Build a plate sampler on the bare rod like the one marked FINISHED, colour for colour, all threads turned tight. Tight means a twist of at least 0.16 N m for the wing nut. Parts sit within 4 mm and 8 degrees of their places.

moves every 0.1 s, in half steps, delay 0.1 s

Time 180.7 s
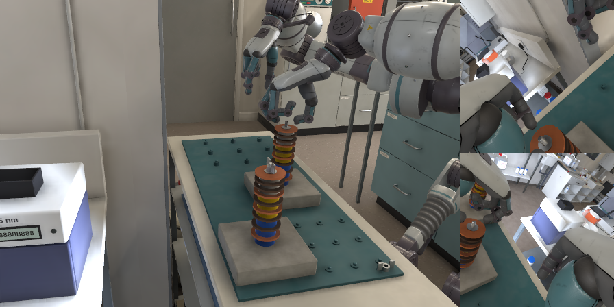C522 R525556524500600500432500427043t521514653i522601655m508554592e573543645 L539567475497600498600503503018t524470633i525417635m509446592e648514393

L519484413500518500500t500499500i500502500m500500501e558522445
L532514415500522500500i500500501m500500501e561536440
L546538417501524498500t500498500i500502500m500500501e571550433
L553546417501524498500t500499500i500501500m500500501e579554433
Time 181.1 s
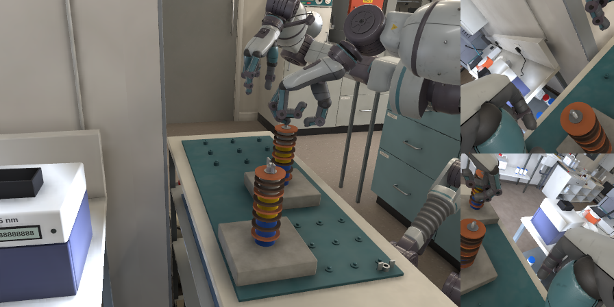C522 R525556524500600500432500427043t521514653i522601655m508554592e573543645 L544565459496600498599504489016t524468633i526418635m509446593e659517383

L560550418501524498500
L560552418501524498500t500499500i500499500
L558552416501524498500e584558449
L558552416501524498500e584554456
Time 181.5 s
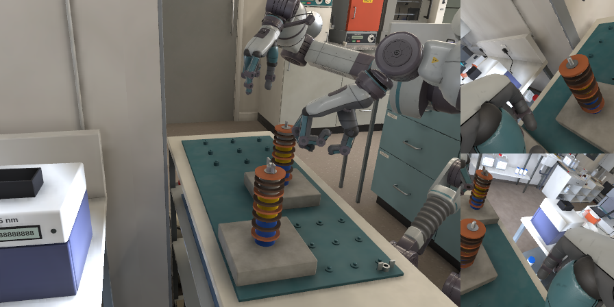C522 R525556524500600500432500427043t521514653i522601655m508554592e573543645 L556575442496600500596503473014t524466633i526418635m509446593e675529370

L558550416501524498500e582552462
L559550419501524498500
L559550419501524498500
L558552416501524498500e574552478
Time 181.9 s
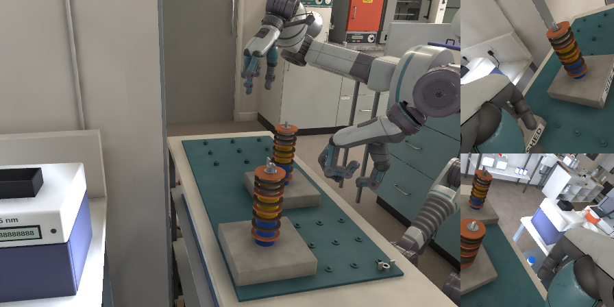C522 R525556524500600500432500427043t521514653i522601655m508554592e573543645 L567585425496600501590504457013t524466633i526418635m509446593e692540362

L558552416501524498500e573546483
L556550420501524498500e565546487
L549550430501522498500e552540492
L541552441500520497500
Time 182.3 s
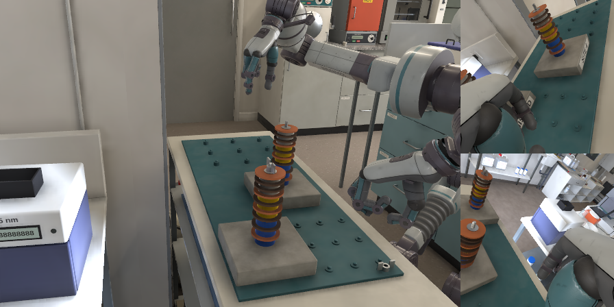C522 R525556524500600500432500427043t521514653i522601655m508554592e573543645 L579595408496600502581504442013t524466633i526418635m509446593e707550358

L526556462
L515560479
L506540492
L501514498500500500500
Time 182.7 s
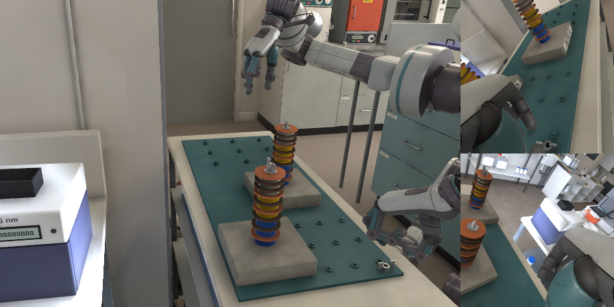C522 R525556524500600500432500427043t521514653i522601655m508554592e573543646 L584607401497600502577503437013t524466633i526418635m509446593e714557358

hold
hold
hold
hold
L492520504
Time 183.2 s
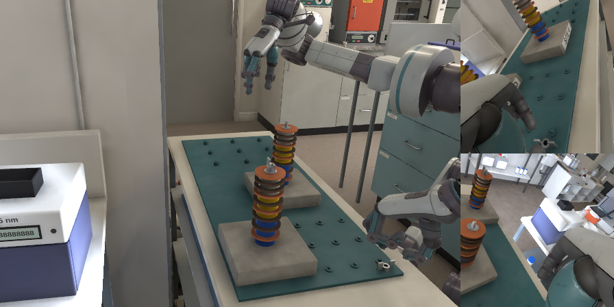C522 R525556524500600500432500427043t521514653i522601655m508554592e573543645 L584607401497600502577503437013t524466633i526418635m509446593e714558358

L484538509t500498499i500502499m500500498e484510501
L486550510t500499500i500501500m500499500e484514501
L492544504e493514500
L499534502t500498500i500502500m500500498
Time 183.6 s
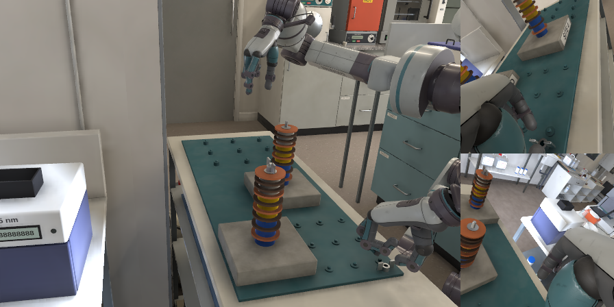C522 R525556524500600500432500427043t521514653i522601655m508554592e573543645 L582613403498600502577503436012t524465632i526419635m509446592e711560358

L501520498t500497500i500503499m500501496
L501508498t500501500i500500501m500500501
L500504500t500501501i500499501
hold
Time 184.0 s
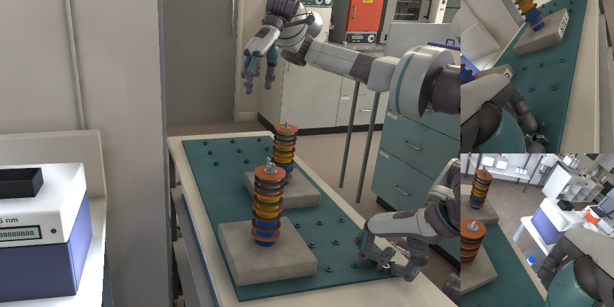C522 R525556524500600500432500427043t521514653i522601655m508554592e573543645 L582618403497600502577504437010t524464633i526420635m509446592e711562358

hold
L500502500
L500504500
L500506500
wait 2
Lt500496500i500503500
Lt500495500i500505500
hold
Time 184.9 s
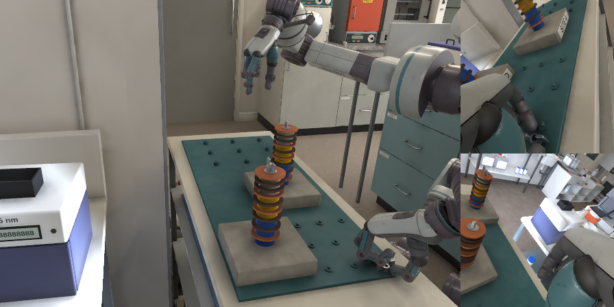C522 R525556524500600500432500427043t521514653i522601655m508554592e573543645 L582619403497600502577504437009t524462633i526421635m509445593e711563358

Lt500497500i501505500
Li501505500
Lt500498500
Lt500501500i500501500
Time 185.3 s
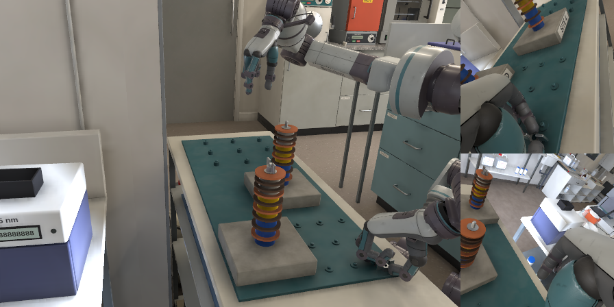C522 R525556524500600500432500427043t521514653i522601655m508554592e573543645 L582619403497600502577504437003t524459633i527426635m509445593e711563358

Lt500499499i500502499m500500498
Lm500501496
Lt500497499i500503499
L501500498m500500496
L501496498m500500496
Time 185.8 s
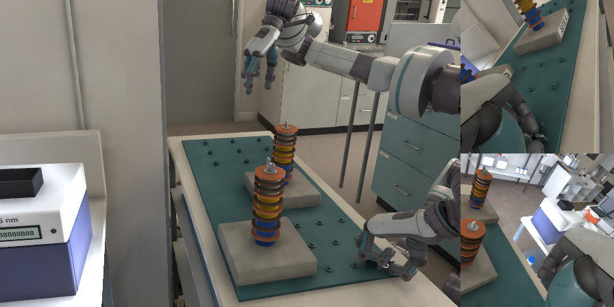C522 R525556524500600500432500427043t521514653i522601655m508554592e573543645 L582619403497600502577504437002t524459633i527427635m509446589e711563358

L500490500
L500484500t501497499i501503499m500500496
L500482500
L500480500m500500496
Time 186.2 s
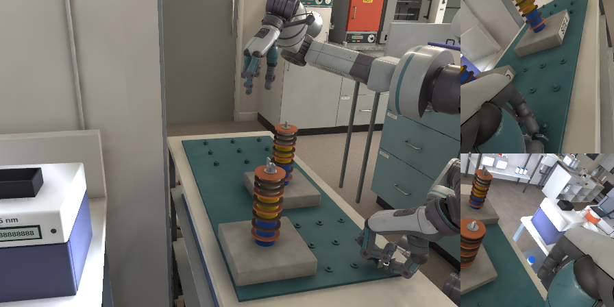C522 R525556524500600500432500427043t521514653i522601655m508554592e573543645 L582617403497600502577504437002t524459633i527428635m509446584e711562358

L500476500
L500470500i500503499m500499498
L493460510e490476500
L479446527500502500500e472468502
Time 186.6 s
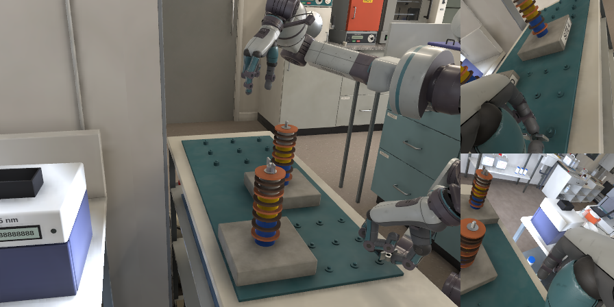C522 R525556524500600500432500427043t521514653i522601655m508554592e573543645 L582611403497600502577504437002t524459633i527428635m509445581e711561358

L461436549e449466506
L446438567e429468511
L438442579500502500500e415466516
L435446582e413466520
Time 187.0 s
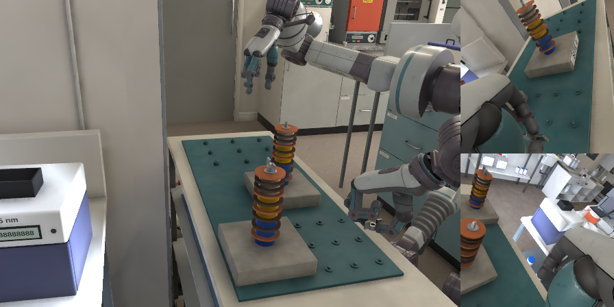C522 R525556524500600500432500427043t521514653i522601655m508554592e573543645 L573599413498600502577503436002t525459633i527428635m509445581e702554359

L435444582500502500500e416468522
L437444580500502500500e416468526
L437444580e418466530
L437444583499502502500e416460536
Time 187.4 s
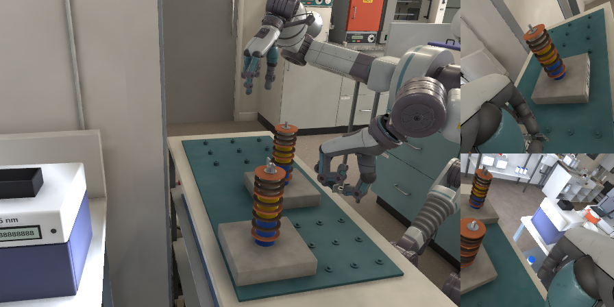C522 R525556524500600500432500427043t521514653i522601655m508554592e573543645 L561588430498600502576503435002t525459633i527428635m509445581e685547364

L437444583e415462541
L435442582500504503500e417462545
L437444580e421466547
L437444580e422460553
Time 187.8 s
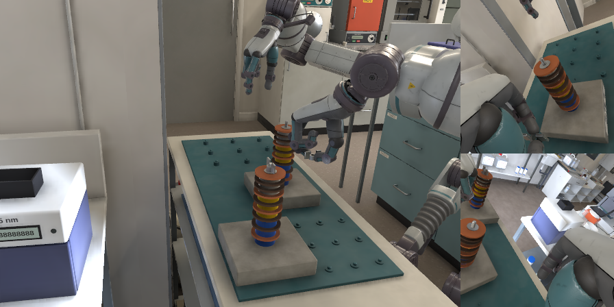C522 R525556524500600500432500427043t521514653i522601655m508554592e573543645 L546575449498600502574503433002t525459633i527428635m509445581e663537375

L438448581500502500500e424464557
L438442581e423464561
L455454578e442472552
L487474571e467476533
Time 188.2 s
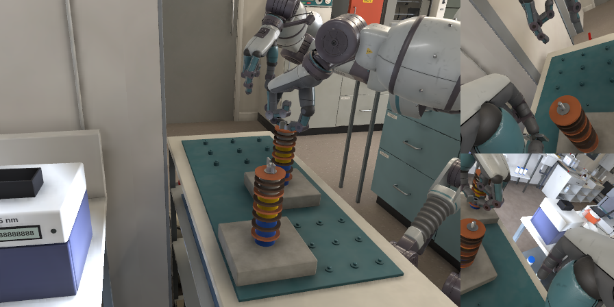C522 R525556524500600500432500427043t521514653i522601655m508554592e573543645 L535565464499600502573503432002t525459633i527428635m509445581e651532384

L504492549e487484515
L504506525500502503500e494498505
L495508504
L493516500
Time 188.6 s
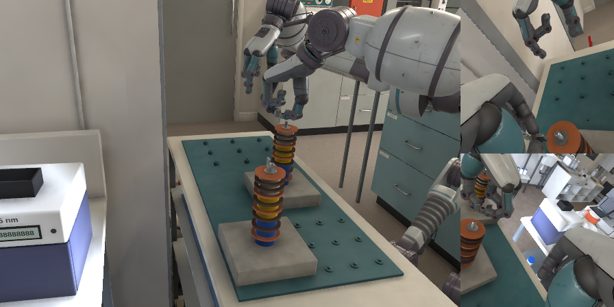C522 R525555524500600500432500427043t521514653i522601655m508554592e573543645 L535563473497600502573503432002t525459633i527428635m509445581e646528389

L493510500
hold
hold
hold
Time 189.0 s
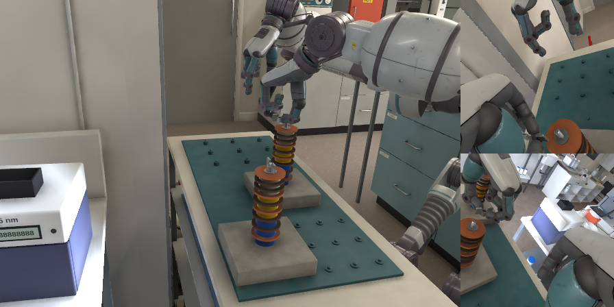C522 R525556524500600500432500427043t521514653i522601655m508554592e573543645 L534565473497600502573503432002t525459633i527428635m509445581e646530389

hold
L508498510
L516496519
L522496525497500500500
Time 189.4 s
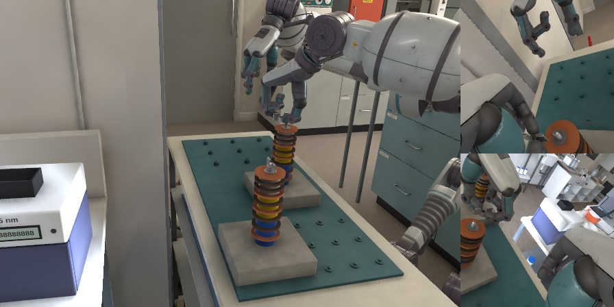C522 R525556524500600500432500427043t521514653i522601655m508554592e573543645 L535565474497600502573504432002t525459633i527428635m509445581e646529389

L523496523
L517498517
L509498509
L502502504
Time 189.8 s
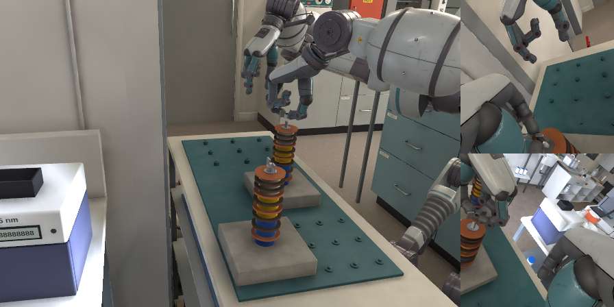C522 R525556524500600500432500427043t521514653i522601655m508554592e573543645 L539564478497600501573503432002t525459633i527428635m509445581e647528389

L499504502
L500508500e504498498
L500506500
hold
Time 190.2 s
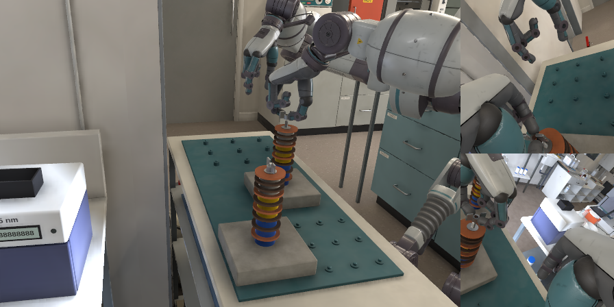C522 R525556524500600500432500427043t521514653i522601655m508554592e573543645 L539566478497600501573503432002t525459633i527428635m509445581e647528389

L500500500
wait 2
L500502500
L500504500
L500506500
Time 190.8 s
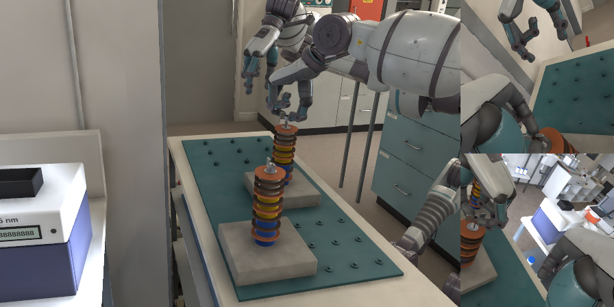C522 R525556524500600500432500427043t521514653i522601655m508554592e573543645 L539566478497600501573503432002t525459633i527428635m509445581e647527389

L500506500
L500506500
L500504500
hold
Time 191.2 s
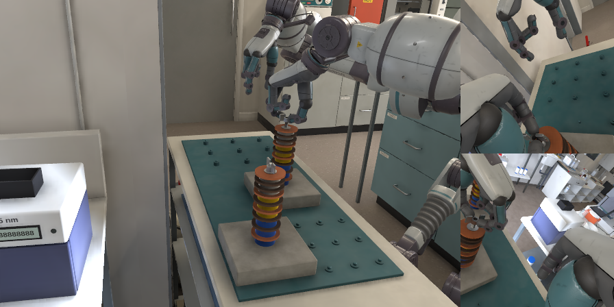C522 R525556524500600500432500427043t521514653i522601655m508554592e573543645 L539567478497600501573503432002t525459633i527428635m509445581e647528389

hold
L500504500
L500508500
L500512500
L500510500t500498500
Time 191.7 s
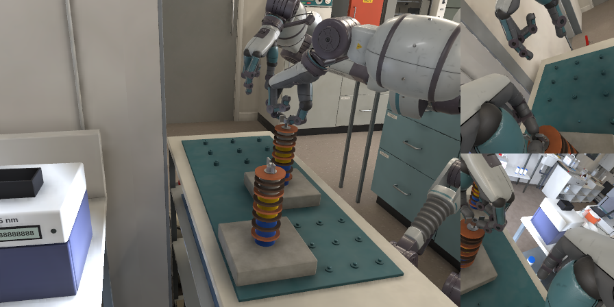C522 R525556524500600500432500427043t521514653i522601655m508554592e573543645 L539568478497600501573503432002t525459633i527428635m509445581e647529388

Lt500499500i500501500
Lt500501500i500499500
hold
Lt500501500i500499500
Lt500501500i500499500
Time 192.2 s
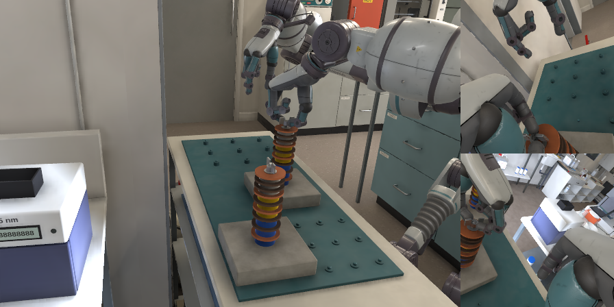C522 R525556524500600500432500427043t521514653i522601655m508554592e573543645 L539569478497600501573503432004t524460633i527426635m509445581e647529388

Lt500504500i499497500
Lt500507500i499492500m500501504
Lt500505500m500500507
Lt500501500m500500508
Lm500500507
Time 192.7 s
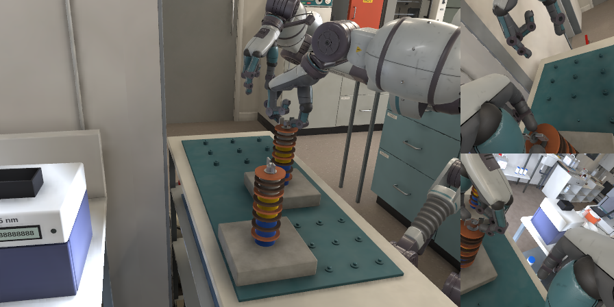C522 R525556524500600500432500427043t521514653i522601655m508554592e573543645 L539569478497600501573503432014t524466633i526419635m509445586e647529388

hold
R501500498500498500500t500502500i500499500 Lm500500503
R503500485500490500500t500506500i500495500
R506500470500478500500t500509500i500492500 L500498500
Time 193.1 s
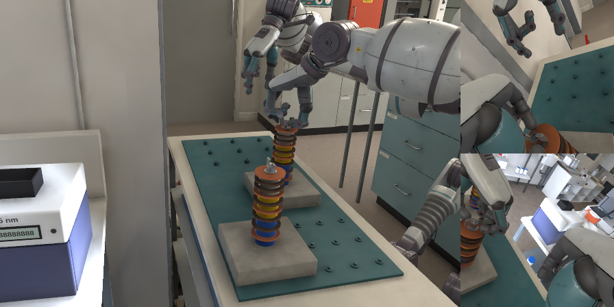C522 R525556524500600500432500427043t521514653i522601655m508554592e573543645 L539569478497600501573503432013t524465633i526418635m509446592e647529388

R510498458500468500500t500511500i501490500 L498480496
R512498452500464500500t500501500i500498500 L492462490500498500500
R514498449500462500500t500504499i500494499m501500498 L477454474500490500500e503474507
R514498449498462499500t500499500i500496500m500501501 L467460457500482500500t500502500i500498500e504466508
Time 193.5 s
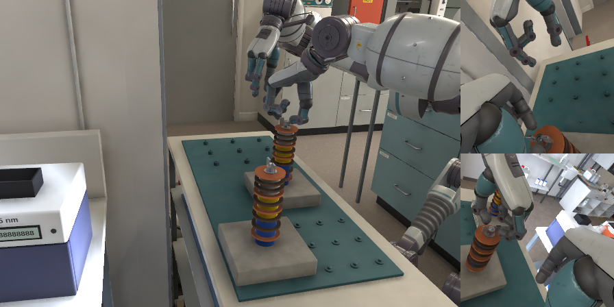C522 R527555515500600501450500413030t521523653i522593655m508554592e573529641 L538564477497600501574503432013t524465633i526418635m509446593e647527389

R513500450498462499500t500503500 L477470445500472500500t500505500i499495500
R511500449498462499500t500503500 L500482441500464500500t500509501i499492500
R514498449498462499500i500496499m500500499 L533488442500460500500t499510503i498490502
R514496449498462499500t500500501i500499500m501500500 L559492444498460499500t497511508i498490507e572460463
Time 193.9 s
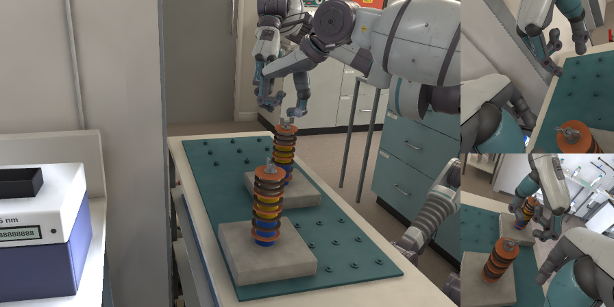C522 R529555506500600501472501404025t521526653i522589655m508555593e571521636 L534559467498600501584502446021t524470633i525413635m509446593e650522388

R516498450498462499500t500499500i500499500 L572490446498460499500t496510513i497492512e582454462
R513500450500462500500t500503500i500497500m500500499 L573492444501460498500t498509514i498490516e585456466
R510500454500462500500t500502500i500501500m499500500 L572492446501460498500t502511511i499493510
R511500456498462499500t500501500 L572494443500460497500i500493505
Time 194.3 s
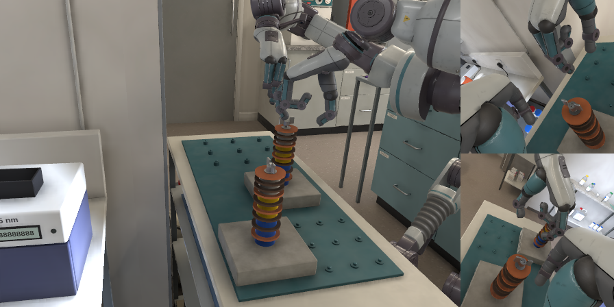C522 R532555496500600501498501400023t521527653i522587655m509554592e567512627 L547557456498600500596502472042t521484647i521399650m509446593e666513380

R514500456498468499500m500500501 L571492444500460497500
R519504455498474499500 L569492446500462497500t501501500e564502471
R526508452500484500500 L561494455500468497500t501501500e553510473
R530512453 L548496463500474497500t498501500
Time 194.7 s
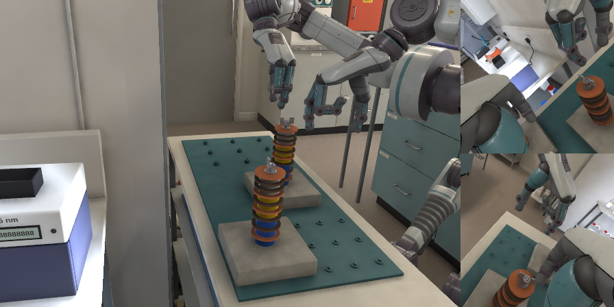C522 R535555487500600500522500402023t522528653i522589655m509554593e562508617 L561556444499600500600501500053t523491653i521392655m509446593e681510374

R522508469 L527498480
L509500494500494497500
R499500502
L498500503498500499500
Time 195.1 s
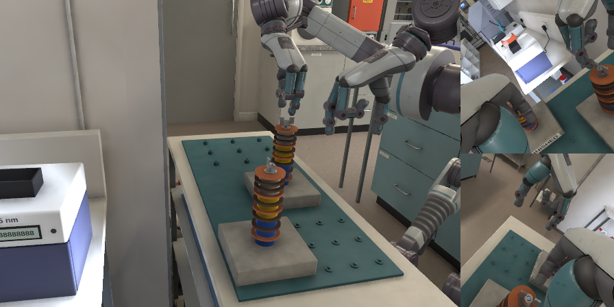C522 R539557480500600500524500403023t522528653i522589655m509554593e561504612 L568556439500600500599500512054t522493653i521392655m509446593e687510372

L500500500
hold
hold
R501500498 L501498498
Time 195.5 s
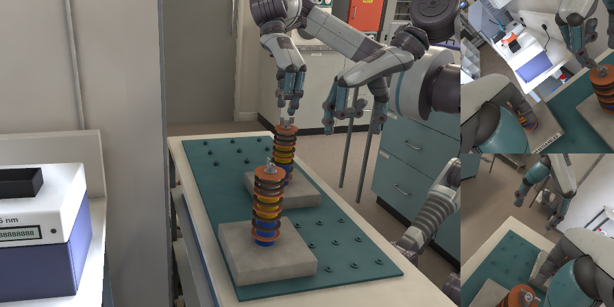C522 R539557480500600500524500403023t522528653i522589655m509554593e561505612 L568556439500600500599500512054t522493653i521392655m509446593e687510372

hold
hold
hold
R494512498
R487526498
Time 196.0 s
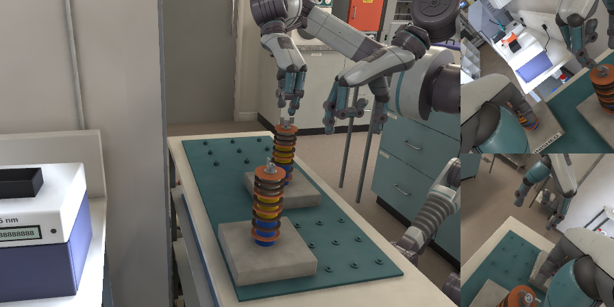C522 R539557480500600500524500403023t522528653i522589655m509554593e561504612 L568555439500600500599500512054t522493653i521392655m509446593e687510372

R487534498
R493530500
R490518503
R483506507
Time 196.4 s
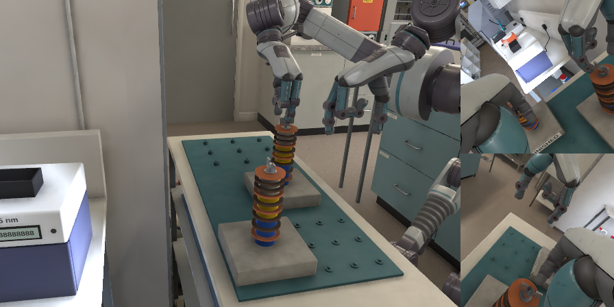C522 R537562480500600500524500403023t522528653i522589655m509554593e560506611 L568556439500600500599500512054t522493653i521392655m509446593e687510372

R477500518
R479500527
R489500534
R499500536i500497500
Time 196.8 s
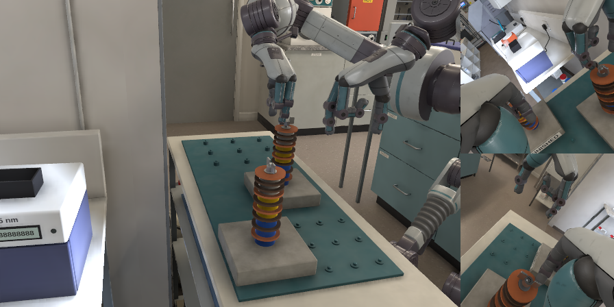C522 R533563483500600500524500403024t522528653i522591655m509554593e559509613 L568555439500600500599500512054t522493653i521392655m509446593e687510372

R513500534
R524502529i500495499
R533502516i501494499
R537500504
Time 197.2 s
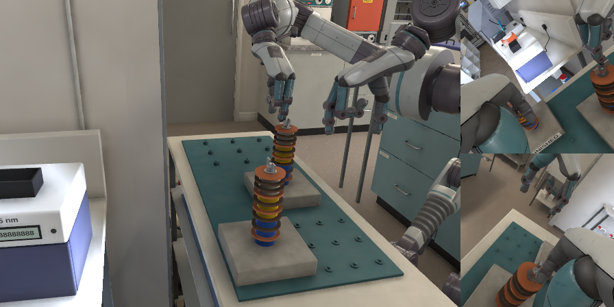C522 R535563490500600500524500403023t522528653i522589655m509554593e562513621 L568556439500600500599500512054t522493653i521392655m509446593e687510372

R537500489i500497500
R532500479
R520502468i500502500
R506502463
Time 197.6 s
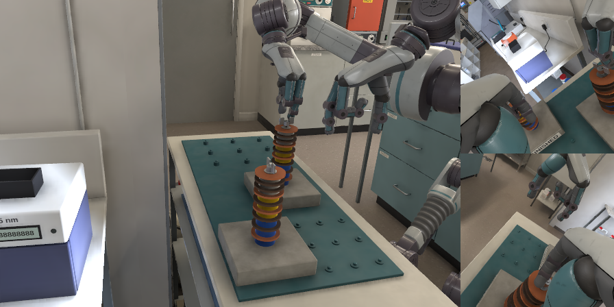C522 R541563488500600500524500403021t522528653i523584654m509554593e562512620 L568555439500600500599500512054t522493653i521392655m509446593e687510372

R494502464i499505501
R481500467i499506501
R469500478i499506501
R464500489i499505500
